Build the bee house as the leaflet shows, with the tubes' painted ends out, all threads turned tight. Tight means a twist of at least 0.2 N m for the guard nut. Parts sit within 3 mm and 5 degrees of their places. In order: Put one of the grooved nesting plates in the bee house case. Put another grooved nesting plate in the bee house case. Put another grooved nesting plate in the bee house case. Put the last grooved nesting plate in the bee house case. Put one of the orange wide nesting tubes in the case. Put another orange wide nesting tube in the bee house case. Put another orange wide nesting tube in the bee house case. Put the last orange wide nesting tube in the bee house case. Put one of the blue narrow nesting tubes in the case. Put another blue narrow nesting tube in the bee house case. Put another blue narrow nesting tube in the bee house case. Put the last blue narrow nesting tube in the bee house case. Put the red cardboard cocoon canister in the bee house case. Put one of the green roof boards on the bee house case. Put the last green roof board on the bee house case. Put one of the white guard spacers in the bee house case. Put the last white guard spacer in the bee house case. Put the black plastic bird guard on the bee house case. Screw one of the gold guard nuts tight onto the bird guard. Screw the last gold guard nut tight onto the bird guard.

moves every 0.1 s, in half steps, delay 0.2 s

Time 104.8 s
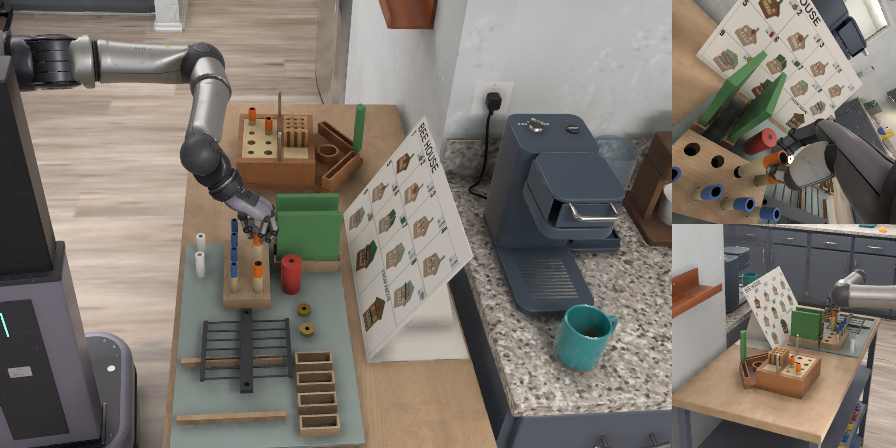C541 R476736513500600500598500481010t512528604i520550605m505550605r492535548e442690587

R499372510505496504500
R506384537505494504500
R513408569505494504500
R520450600507494504500
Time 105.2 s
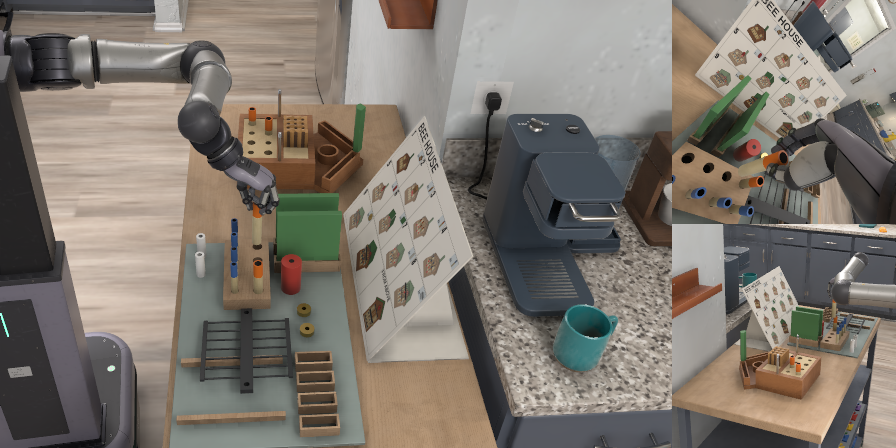C541 R477717514499600502599502483010t512528604i520550605m505550605r492536547e443687585

R521486619507494504500
R522514628
R518526629505494504500
R514532629e452556584
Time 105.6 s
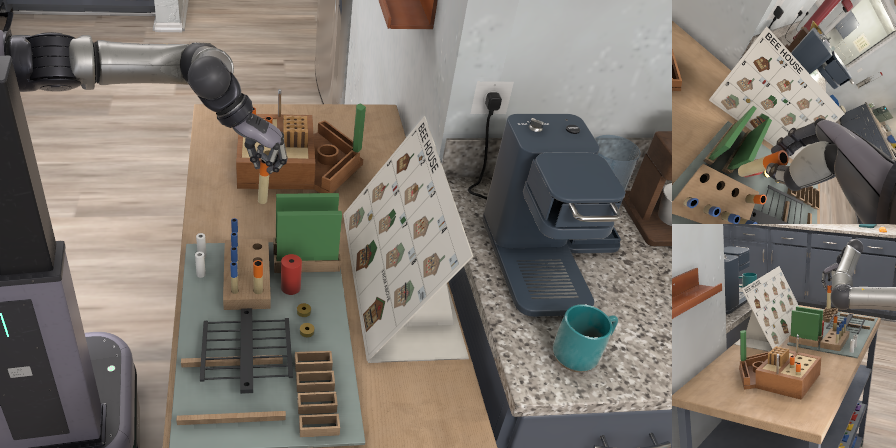C541 R480705529496600505599504487010t512528604i520550605m505550605r492536547e441692591

R505532629505494504500e446532590
R497530630506494502500e437512598
R488528630506494502500e429500600
R480526630505496504500e419500597
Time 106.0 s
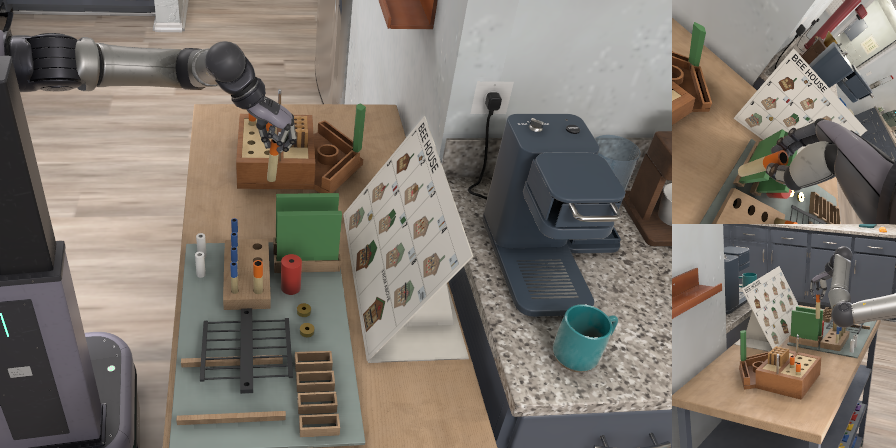C541 R482711555494600507599507490010t512528604i520550605m505550605r492536547e430702610

R472526627505496504500e415510583
R467526626505496504500e410520571
R461526624505494504500e404528563
R457526625505494504500e400528554
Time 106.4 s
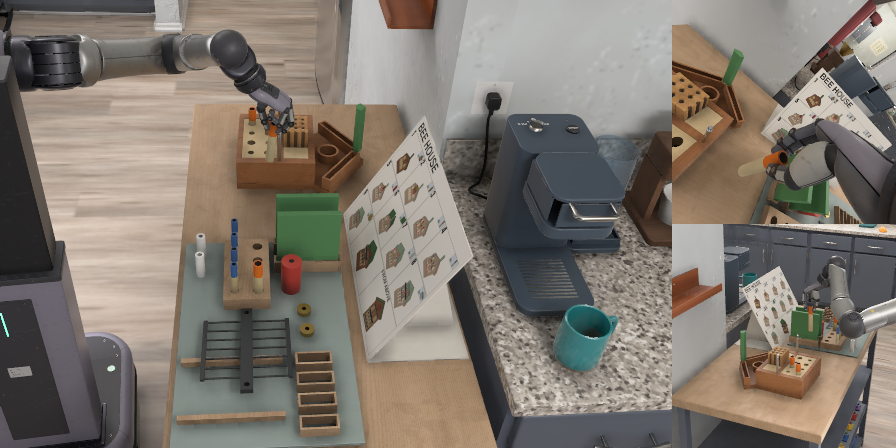C541 R480715575492599509599509493010t512528604i520550605m505550605r492536547e420703622

R455528622505494504500e399526545
R456536612e402526533
R463544595503496503500e413524524
R475548563503496503500e438522513
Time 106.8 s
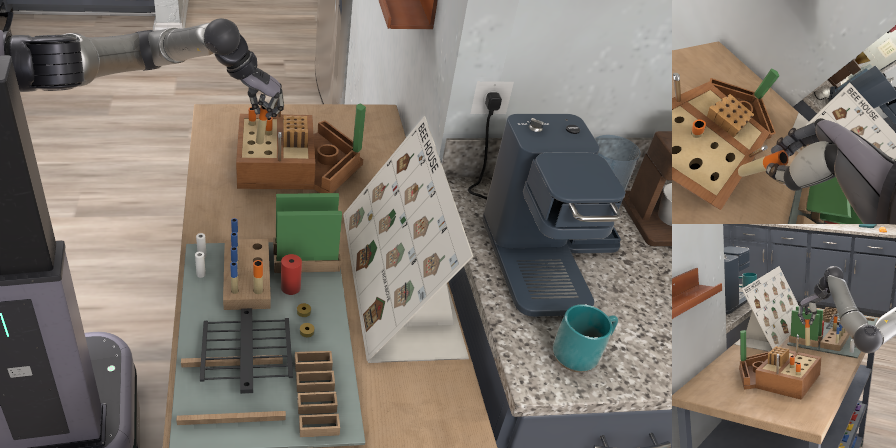C541 R473720597490599512599511496010t512528604i520550605m505550605r492536547e403707632

R486546533
R495532509
hold
R499504498
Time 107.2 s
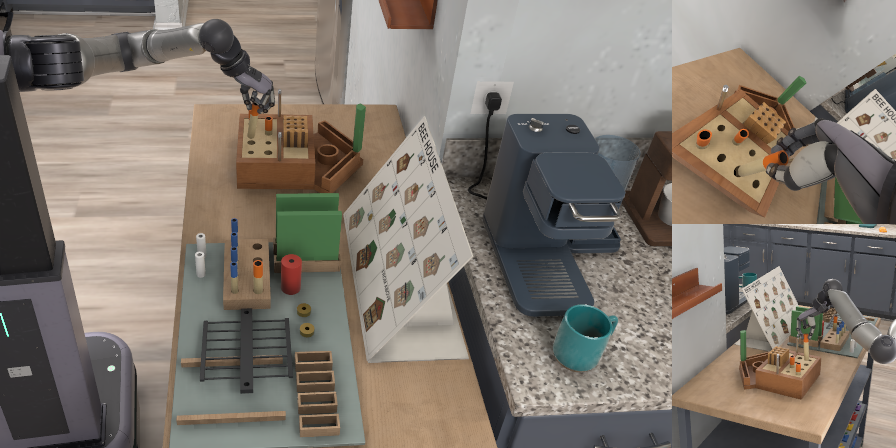C541 R468729611488598513599512499010t512528604i520550605m505550605r492536547e389712635

hold
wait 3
R497502497
R497506495
R502508492
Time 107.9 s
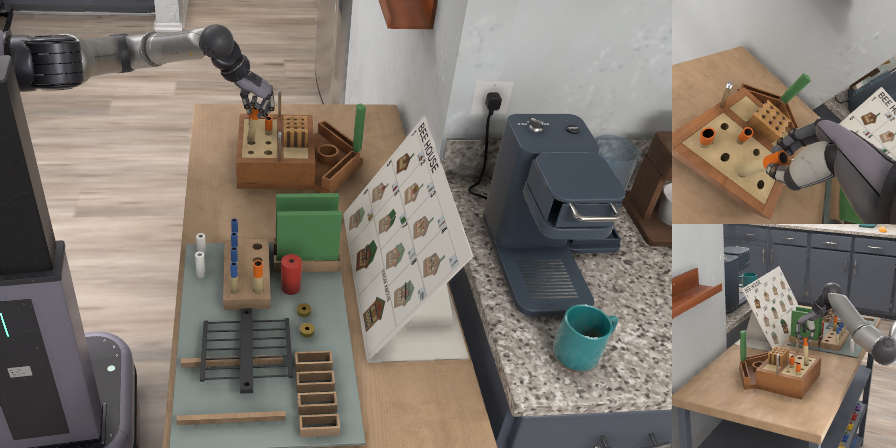C541 R468730611488598513599512499010t512528604i520550605m505550605r492536547e389712635

R505506491
R499504498494500492500t502510497
R485502508486500483500
R474502517478500477500e429544491
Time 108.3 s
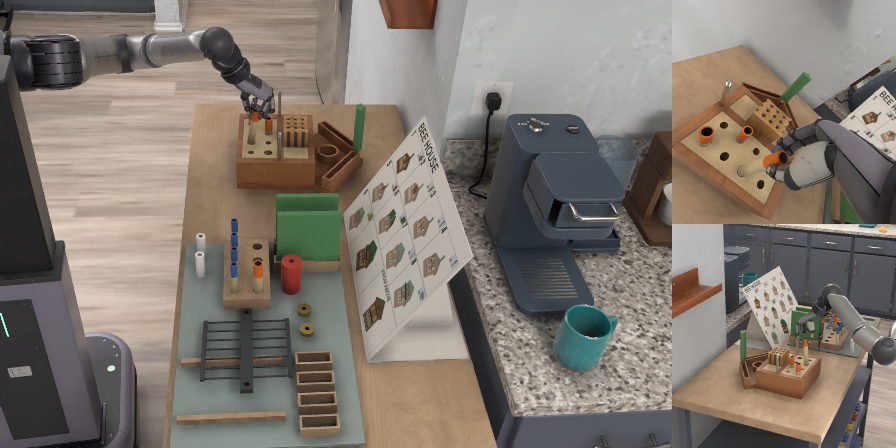C541 R468732611488598513599512499010t512528604i520550605m505550605r492536547e389712635

R471504521478500477500e425546486
R479504515484500483500
hold
hold
